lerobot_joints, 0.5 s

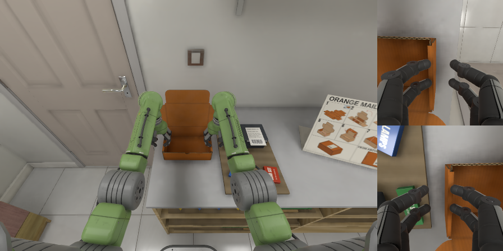R joints -8 7 65 35 52 -136 -31, 570 -129 941, 1 2 -100, 0 100 2, 34, tips 18 -25 146, 18 25 145, -18 24 145, -18 -25 147. L joints -7 7 68 32 50 -134 -34, 572 137 942, 2 -2 -100, 0 100 -2, 30, tips 19 23 146, 18 -23 145, -18 -22 145, -18 24 147. Torso joints 731. Base. Head 0 48. Camera 104 0 1576, 67 0 -74, 0 -100 0
{"right_j1.pos": -7.5, "right_j2.pos": 7.4, "right_j3.pos": 65.2, "right_j4.pos": 34.6, "right_j5.pos": 51.8, "right_j6.pos": -135.9, "right_j7.pos": -31.2, "right_grip.pos": 27, "right_thumb_x.pos": 18.5, "right_thumb_y.pos": -25.4, "right_thumb_z.pos": 146.2, "right_index_x.pos": 18.4, "right_index_y.pos": 24.6, "right_index_z.pos": 145.3, "right_middle_x.pos": -18.4, "right_middle_y.pos": 24.3, "right_middle_z.pos": 145.5, "right_ring_x.pos": -18.4, "right_ring_y.pos": -25.3, "right_ring_z.pos": 146.5, "left_j1.pos": -6.5, "left_j2.pos": 6.8, "left_j3.pos": 67.7, "left_j4.pos": 31.9, "left_j5.pos": 50.5, "left_j6.pos": -133.7, "left_j7.pos": -33.8, "left_grip.pos": 24, "left_thumb_x.pos": 18.6, "left_thumb_y.pos": 23.0, "left_thumb_z.pos": 146.5, "left_index_x.pos": 18.4, "left_index_y.pos": -22.7, "left_index_z.pos": 145.3, "left_middle_x.pos": -18.4, "left_middle_y.pos": -21.8, "left_middle_z.pos": 144.5, "left_ring_x.pos": -18.4, "left_ring_y.pos": 23.5, "left_ring_z.pos": 147.0, "t1.pos": 730.8, "forward.pos": 0.0, "left.pos": 0.0, "turn_left.pos": 0.0, "pan.pos": -0.1, "tilt.pos": 48.1}

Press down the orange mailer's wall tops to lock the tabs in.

{"right_j1.pos": -7.7, "right_j2.pos": 7.9, "right_j3.pos": 64.2, "right_j4.pos": 34.2, "right_j5.pos": 50.8, "right_j6.pos": -135.7, "right_j7.pos": -31.5, "right_grip.pos": 28, "right_thumb_x.pos": 18.4, "right_thumb_y.pos": -24.6, "right_thumb_z.pos": 145.7, "right_index_x.pos": 18.4, "right_index_y.pos": 26.0, "right_index_z.pos": 147.0, "right_middle_x.pos": -18.4, "right_middle_y.pos": 25.9, "right_middle_z.pos": 146.7, "right_ring_x.pos": -18.4, "right_ring_y.pos": -25.3, "right_ring_z.pos": 146.6, "left_j1.pos": -6.6, "left_j2.pos": 7.5, "left_j3.pos": 66.3, "left_j4.pos": 31.4, "left_j5.pos": 49.4, "left_j6.pos": -133.4, "left_j7.pos": -34.3, "left_grip.pos": 25, "left_thumb_x.pos": 18.5, "left_thumb_y.pos": 22.6, "left_thumb_z.pos": 146.6, "left_index_x.pos": 18.4, "left_index_y.pos": -24.7, "left_index_z.pos": 148.5, "left_middle_x.pos": -18.4, "left_middle_y.pos": -25.8, "left_middle_z.pos": 148.7, "left_ring_x.pos": -18.4, "left_ring_y.pos": 23.4, "left_ring_z.pos": 147.0, "t1.pos": 728.6, "forward.pos": -0.1, "left.pos": 0.0, "turn_left.pos": 0.0, "pan.pos": -0.1, "tilt.pos": 48.1}
